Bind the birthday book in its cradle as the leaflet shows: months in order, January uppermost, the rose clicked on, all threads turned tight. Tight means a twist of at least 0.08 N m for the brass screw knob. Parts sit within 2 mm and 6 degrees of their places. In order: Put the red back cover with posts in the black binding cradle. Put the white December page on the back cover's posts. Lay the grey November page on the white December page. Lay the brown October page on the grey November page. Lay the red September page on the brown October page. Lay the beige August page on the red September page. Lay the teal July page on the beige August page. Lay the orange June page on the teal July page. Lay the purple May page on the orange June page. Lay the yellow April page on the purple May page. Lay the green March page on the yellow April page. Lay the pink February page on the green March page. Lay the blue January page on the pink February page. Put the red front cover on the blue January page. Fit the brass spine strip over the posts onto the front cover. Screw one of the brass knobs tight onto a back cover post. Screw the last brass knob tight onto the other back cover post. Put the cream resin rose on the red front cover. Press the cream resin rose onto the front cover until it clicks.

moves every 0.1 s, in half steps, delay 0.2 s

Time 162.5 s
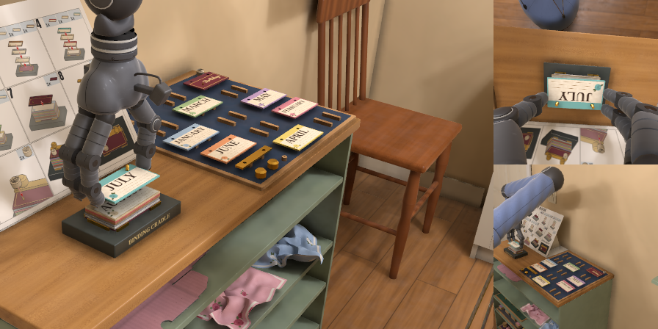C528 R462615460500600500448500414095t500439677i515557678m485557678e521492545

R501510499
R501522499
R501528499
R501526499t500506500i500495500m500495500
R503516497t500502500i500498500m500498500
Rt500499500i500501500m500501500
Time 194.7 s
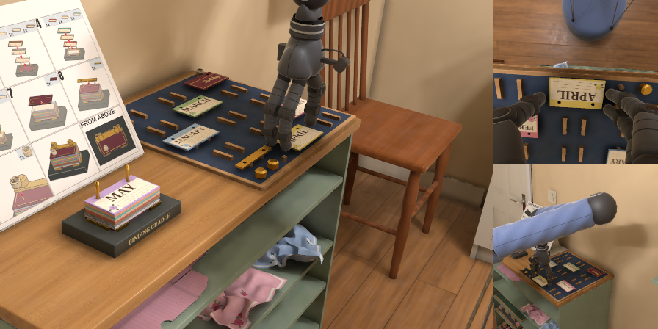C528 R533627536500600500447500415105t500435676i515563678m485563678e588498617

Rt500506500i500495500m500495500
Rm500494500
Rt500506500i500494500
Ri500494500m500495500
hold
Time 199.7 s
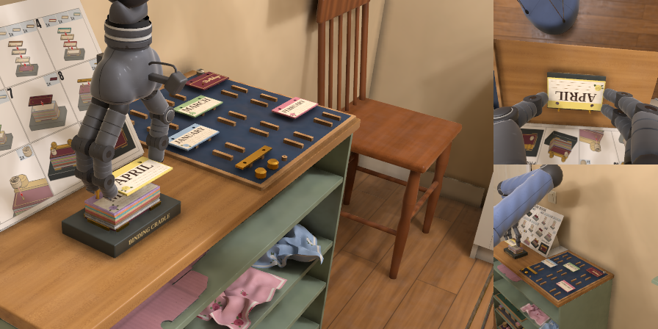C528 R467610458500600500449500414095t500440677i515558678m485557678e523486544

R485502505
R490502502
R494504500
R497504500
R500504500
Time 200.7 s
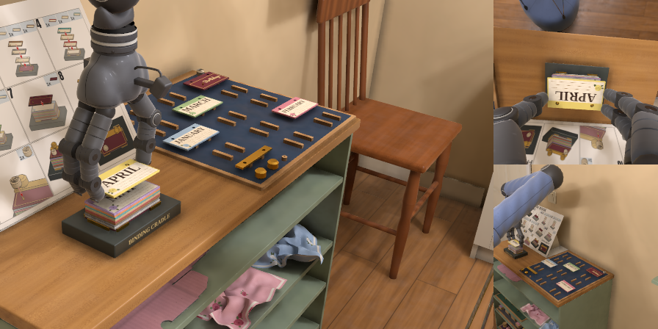C528 R462613460500600500449500414095t500440677i515558678m485557678e521489544

R501502496
Re498500496
R503502497
R504500498
R504500501
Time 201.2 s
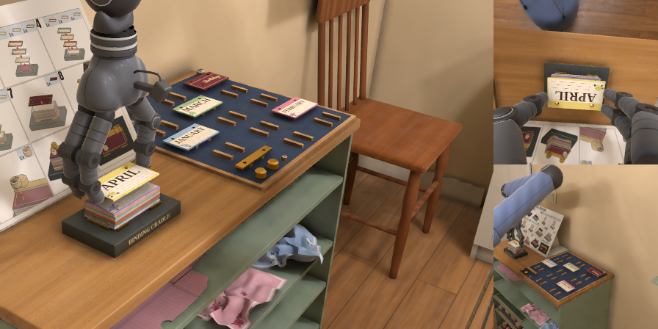C528 R462614460500600500449500414095t500440677i515558678m485557678e521489544

R500500500
R499500499
R498500496
R501500496
R501502496
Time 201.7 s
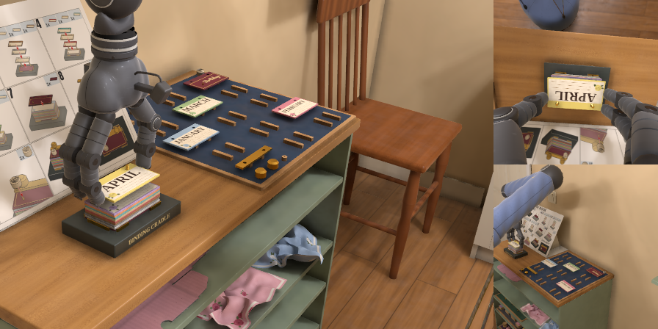C528 R462615460500600500449500414095t500440677i515558678m485557678e521489544

R501502499
hold
hold
hold
R503506497
R503512497
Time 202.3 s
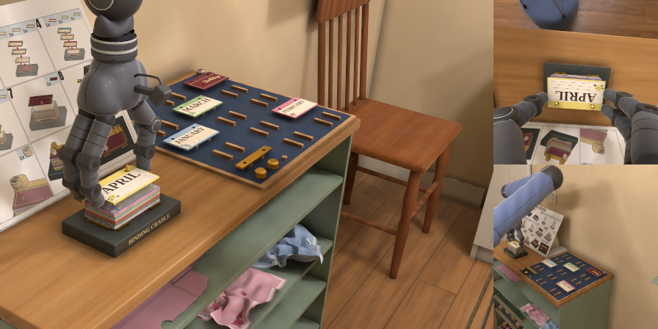C528 R462615460500600500449500414095t500440677i515558678m485557678e521490544

R501516499
R501514499t500506500i500495500m500495500
R501510499t500502500i500498500m500498500
Rt500499500i500501500m500501500
Rt500498500i500502500m500502500
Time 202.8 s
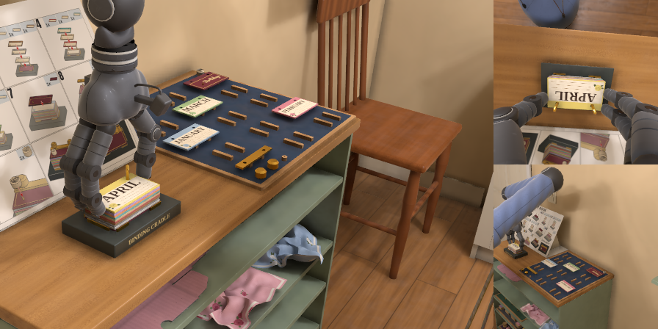C528 R463619460500600500449500414096t500439677i515558678m485557678e520492544

Rt500497500i500504500m500504500
Rt500497500i500504500
Rm500504500
Rt500499500m500502500
hold
hold
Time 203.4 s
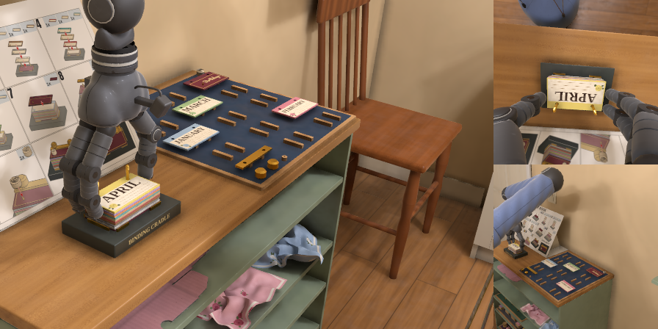C528 R463620460500600500449500414105t500435677i515562678m485563678e520493544

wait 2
R500484497
R501468499
R509446511e519468509
R518438527e530458524
R530456557
R544484583
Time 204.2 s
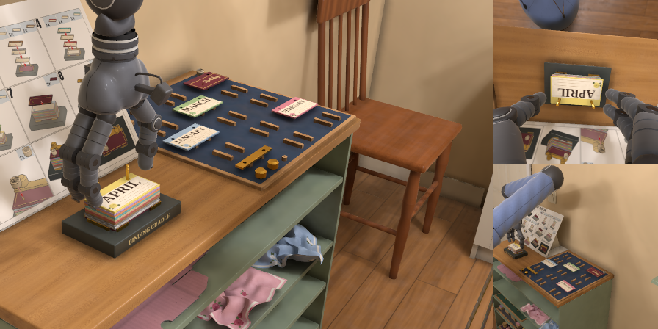C528 R463614461500600500449500414105t500435677i515563678m485563678e522489545

R549502598e547500588
R549504598e551498584
R550504594e552500579
R551504592e555504579
R550504597e559506580
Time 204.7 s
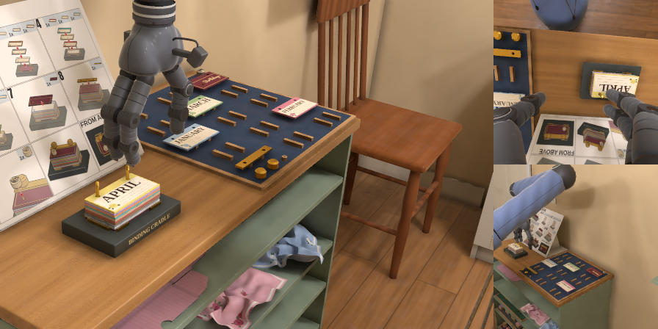C528 R474609483499600500449499414105t500435677i515563678m485563678e535484565

R549502595e562506578
R549502595e566506576
R549504595e569510573
R547504597e572512570
R545504597e573512566
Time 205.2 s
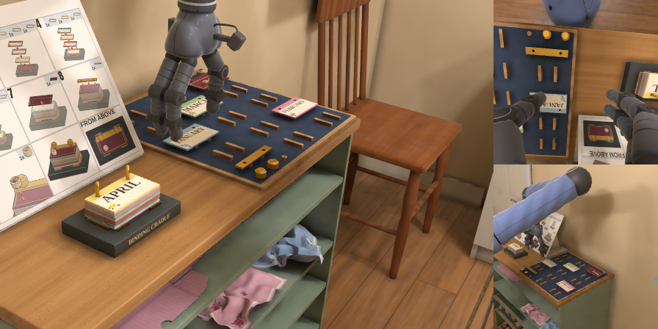C528 R487610509499600499449499414105t500435677i515563678m485563678e553484587

R529506602e567516557
R512512603e559518551
R491516600
R474518598503502500500
R459520593
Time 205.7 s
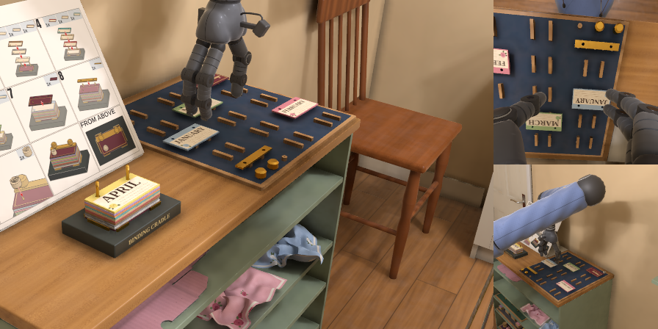C528 R497613536500600499449499414105t500435677i515563678m485563678e572487604

R453520585503502500500
R458516567e494514503
R470510548
R482502526
R491500513
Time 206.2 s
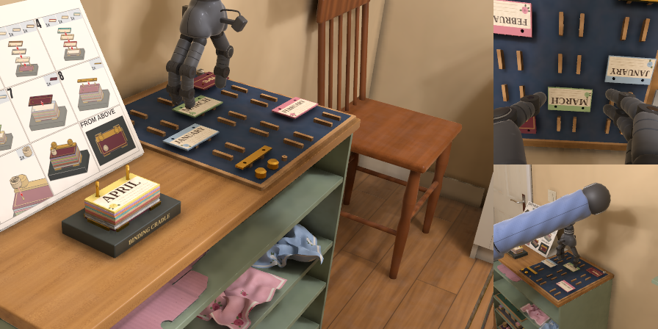C528 R487619560501600499448500415105t500435677i515563678m485563678e576493609

hold
hold
hold
hold
hold
hold
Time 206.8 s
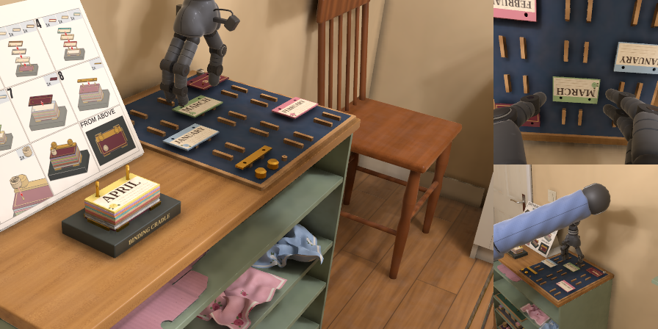C528 R484619564500600500448500415105t500435677i515563678m485563678e575494609

hold
R499504499
R499512501
R499522501
R500526500
R500524497
R500520497
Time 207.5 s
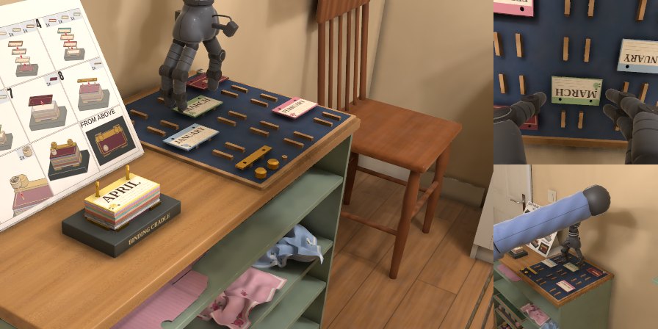C528 R484624565500600500448500415105t500435677i515563678m485563678e574497609

R500514497
R501508499
Re497502500
hold
hold
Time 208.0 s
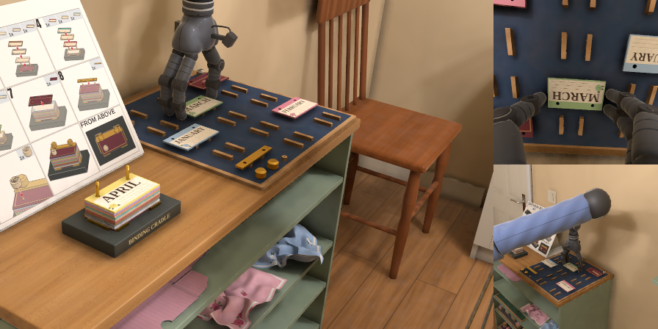C528 R484628565500600500448500415105t500435677i515563678m485563678e573499610

Rt500505500i500495501m500495501
Rt500506500i500494500m500494500
R503502497
Ri500495500
Ri500495500m500496500
Rt500501500i500497500m500498500
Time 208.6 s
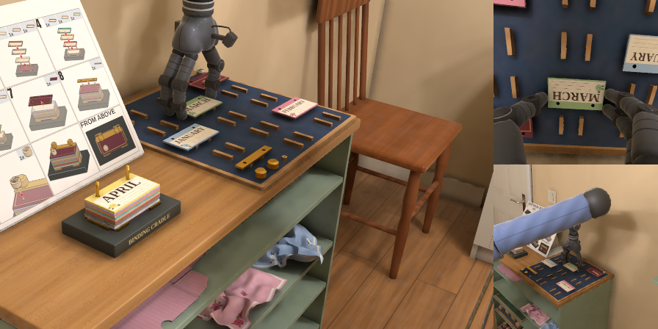C528 R484628565500600500448500415099t500438677i515560678m485560678e573498609

Rt500504500i500495500m500495500
Rt500507501i500493501m500493501
hold
Rt500509500i500491501m500491501
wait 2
R503490500
R504476496
R510458482
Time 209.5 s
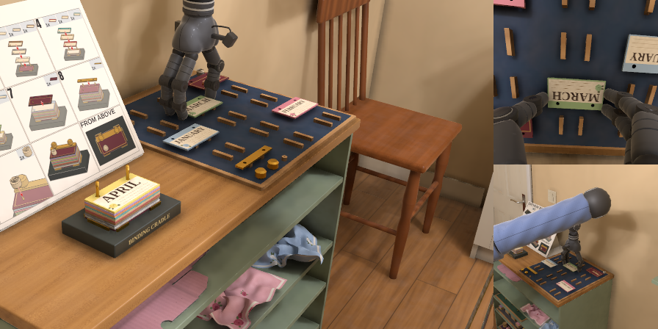C528 R484628565500600499448499415096t500440677i515558678m485558678e573498610

R520450466
R535454443e508474494
R547462424e505474491
R551468411e498482490
R548470405e491482486
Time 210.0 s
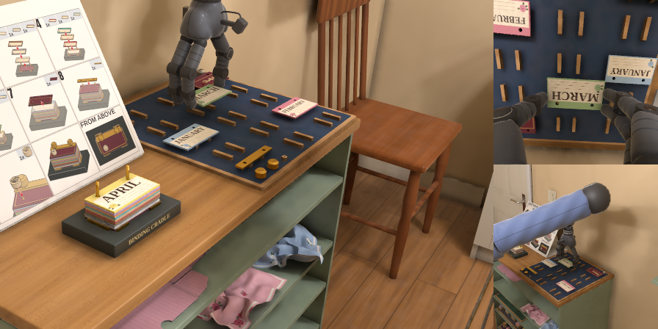C528 R489618556500600500448500415095t500439677i515557678m485557678e576493609

R536474400e478482477
R524476395e463482467
R509480392e448484456
R496484391e441488452
R486490390e433494445
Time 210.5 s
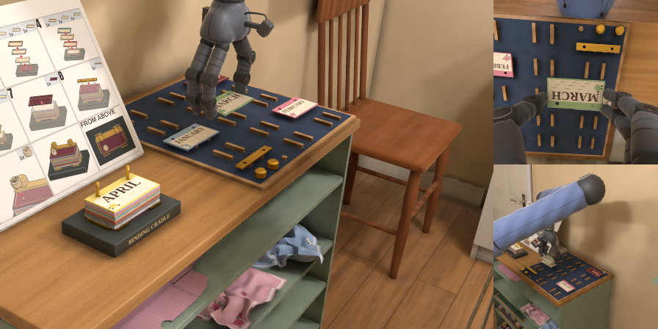C528 R498611530499600501448501415095t500439677i515557678m485557678e571486602

R480492393e433496440
R478492394e435498438
R476490392e436498434
R473490392e437498432
R469494394e437502427
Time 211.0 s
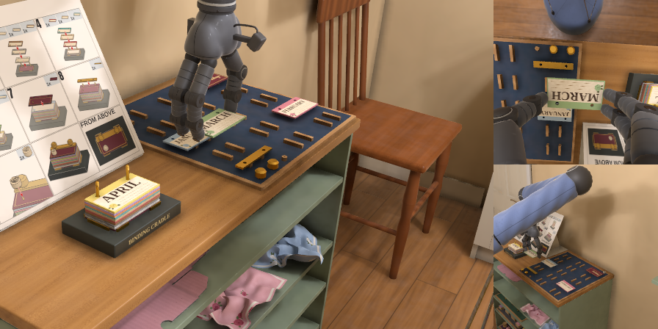C528 R493609502500600501448501415095t500439677i515557678m485557678e553483586

R462496399e440506427
R454498402e442508424
R447500406e445510424
R443502411e448514423
R446504422499500501500e455514430
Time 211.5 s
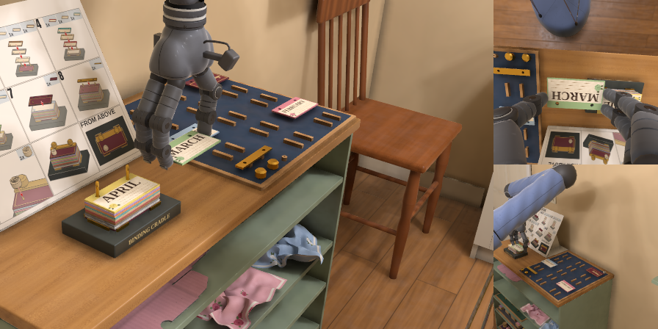C528 R482608476500600501448501415095t500439677i515557678m485557678e536482564

R454504434e464514441
R466502451e474512457
R480502466e482512473
R489500479e489508485
R492500488
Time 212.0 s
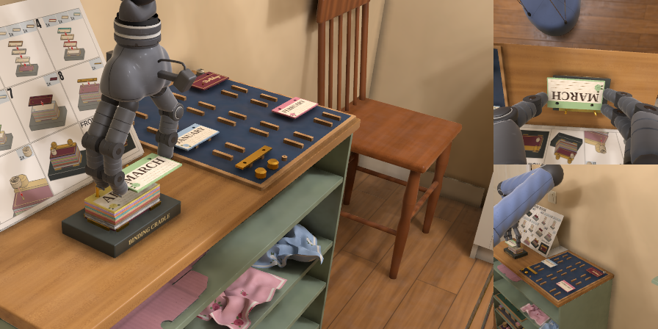C528 R470610459501600501448501415095t500439677i515557678m485557678e524485545

hold
hold
R503498497
hold
hold
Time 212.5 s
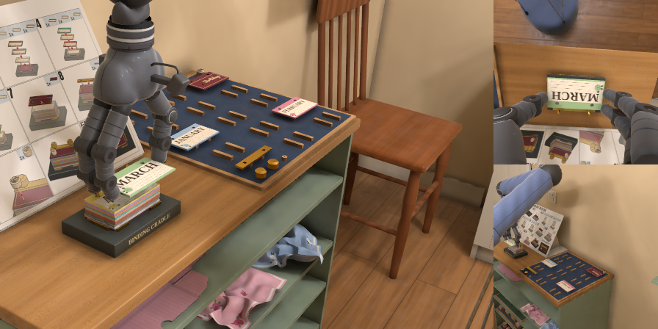C528 R468610457500600500448500415095t500439677i515557678m485557678e523485543

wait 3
R496498502
R490498505
R485500508
R481500509500498500500
R481502509
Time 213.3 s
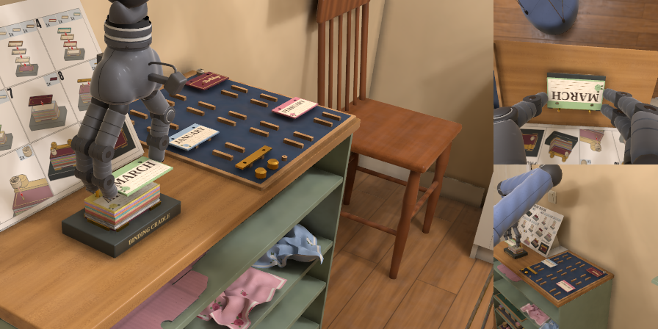C528 R467610457500600500448500415095t500439677i515557678m485557678e523485543

R485504508
R490504505
R493504502
R497504500
R501504499
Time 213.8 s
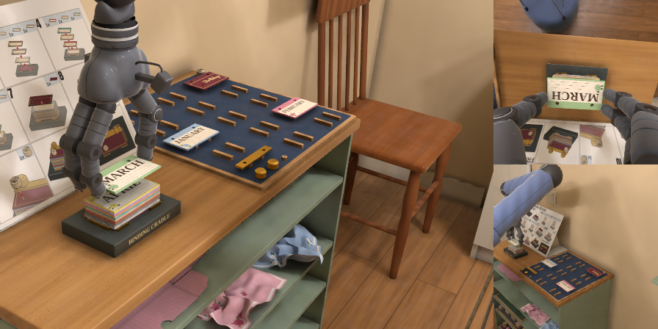C528 R463611460500600500448500414095t500439677i515557678m485557678e522487543

R501504499
R501504499
R500504497
R500504497
hold
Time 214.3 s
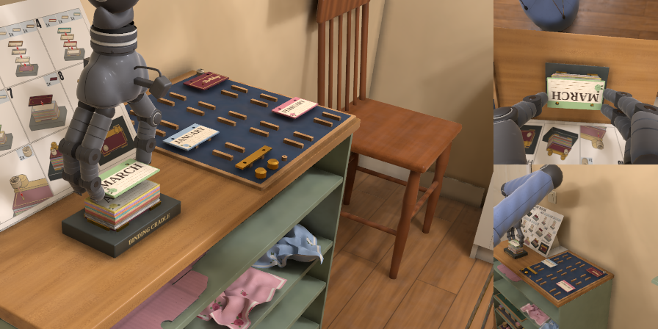C528 R462613460500600500448500414095t500439677i515557678m485557678e522488544

R501500496
R503500497
R504500498
R503500500
R503500500
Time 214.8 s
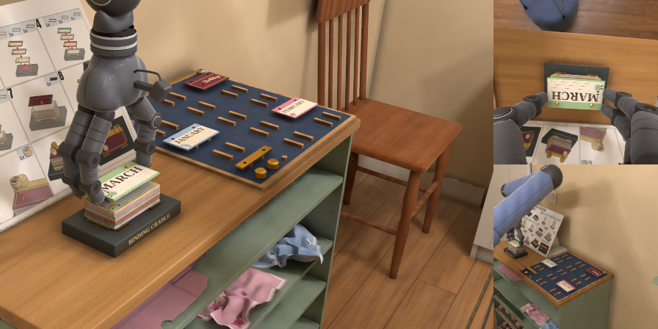C528 R463614460500600500448500414095t500439677i515557678m485557678e521489543

R500500500
R499500499
R498502496
Re498500493
R501502496
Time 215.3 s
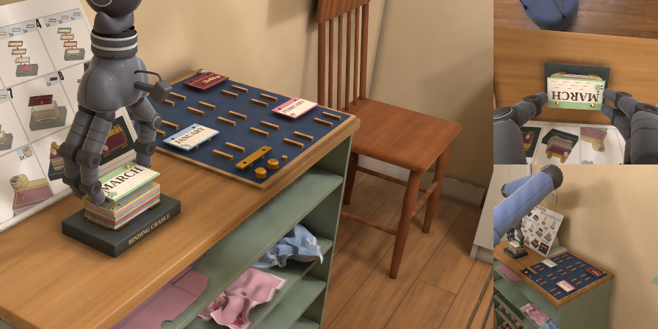C528 R462614460500600500448500414095t500439677i515557678m485557678e521489544

R503500497
hold
hold
R501498499
hold
R501500499
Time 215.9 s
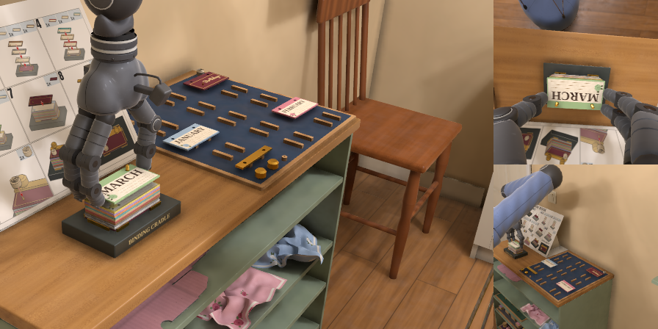C528 R463615460500600500448500414095t500439677i515557678m485557678e521489543

R501504499
R501510499
R501512496
R501512496t500507501i500495500m500495500
Rt500502500i500498500m500498500
R501502499t500499500i500501500m500501500
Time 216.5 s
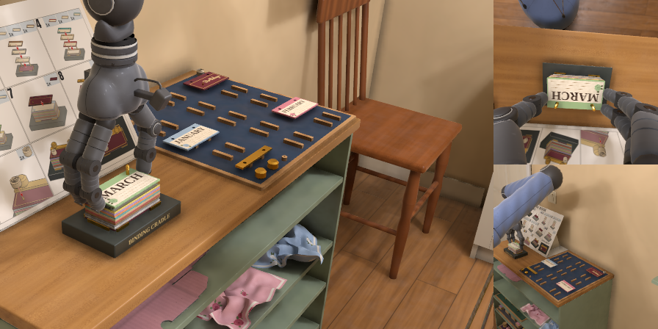C528 R462617460500600500448500414095t500439677i515557678m485557678e521490543

Rt500498500i500502500m500502500
Rt500497500i500504500m500504500
R501498499t500497500
Rt500498500i500503500m500503500
Ri500502500m500502500
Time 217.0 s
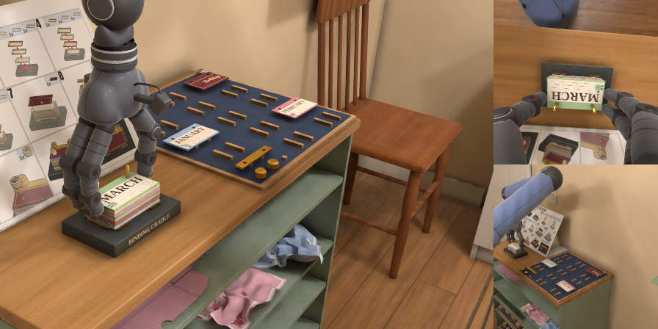C528 R462619460500600500448500414101t500436677i515560678m485560678e520491543

hold
Rt500501500
Ri500501500m500501500
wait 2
R503484497
R503468500
R511450515
R523442534e533462535
R541458562e541470559
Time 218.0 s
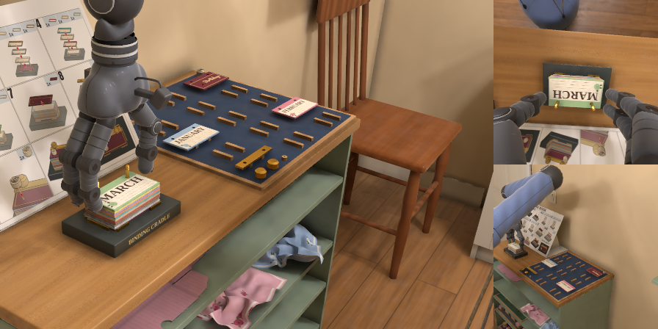C528 R463616460500600500448500414104t500436677i515563678m485563678e521489544

R555486582e545488581
R561502593e550500591
R559504593e553500588
R560502592e557500586
R561502590e560502583
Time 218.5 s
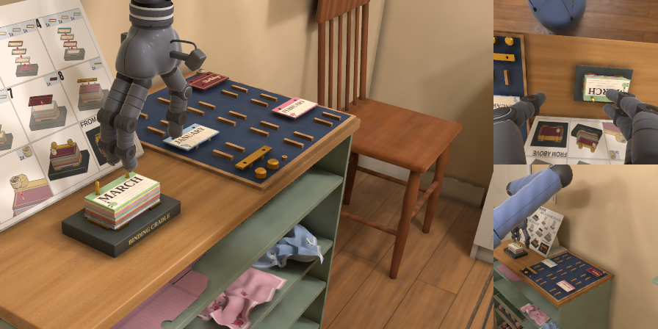C528 R474608478499600500448499414104t500436677i515563678m485563678e533483561

R560504592e564506582
R560506592e566508579
R561508593e569510579
R561510593e573512577
R560510592e576514574
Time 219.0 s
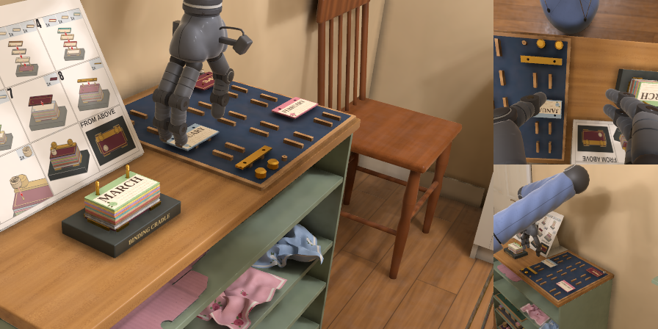C528 R490610503499600500448499414104t500436677i515563678m485563678e551483584

R560510592501502499500e580518572
R560510592e583520569
R560512592e585522564
R561512590e591524563
R558510590e594528560
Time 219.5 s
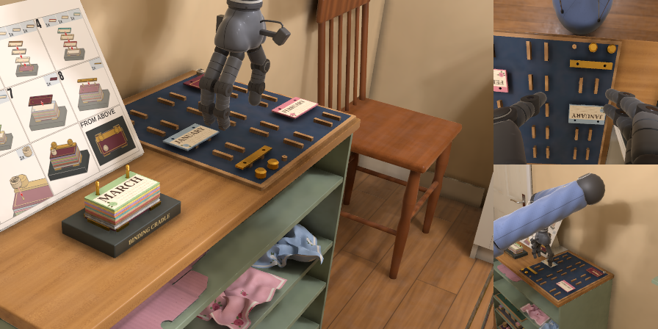C528 R506613528500600499448499415104t500436677i515563678m485563678e573486604

R560510592e596530557
R560510592e599532552
R560510589e599534546
R557510586e597536542
R545508570e580532531
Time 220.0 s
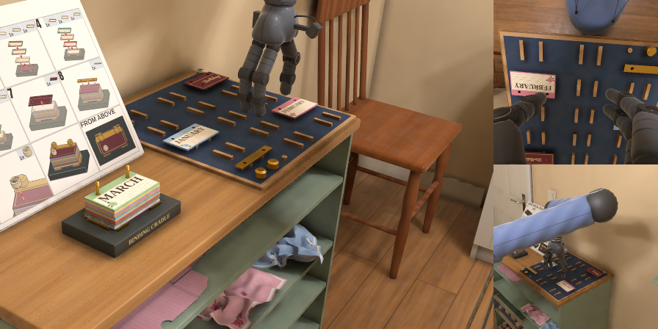C528 R523617553500600499448499415104t500436677i515563678m485563678e600493620

R535506551e555528520
R520502529e533516511
R509498514
hold
hold
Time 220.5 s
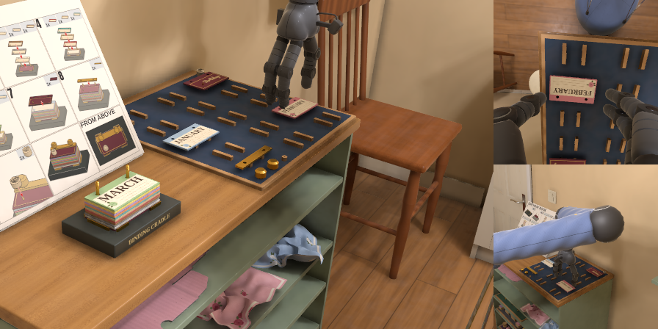C528 R534620570500600499448499415104t500436677i515563678m485563678e619501627

hold
hold
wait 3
R501504499500504500500
R501512501500506500500
R501522501
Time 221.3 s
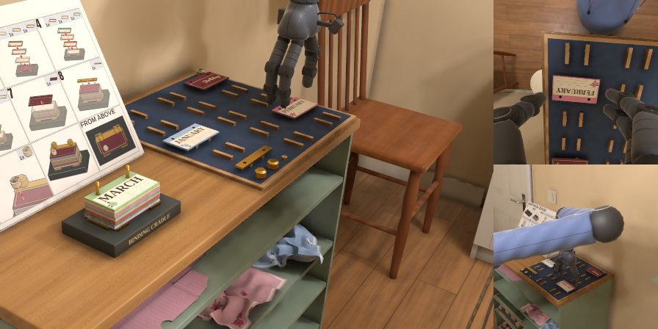C528 R534620571500600500448500415104t500436677i515563678m485563678e620500627

R500526500501502501500
R501526499
R503520497
R503512497500500500500
R503508497
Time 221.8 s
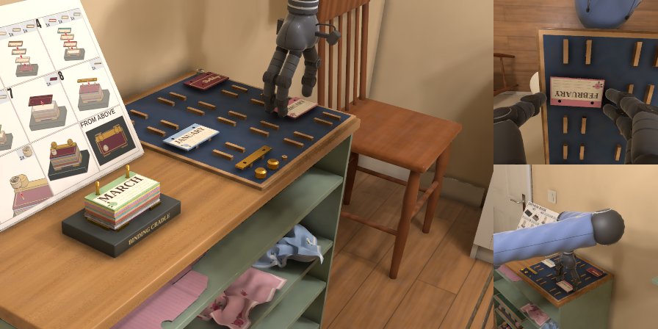C528 R534626572500600500445500417104t500436677i515563678m485563678e618504628

hold
hold
R500502497t500505500i500495500m500496500
hold
Rm500495500
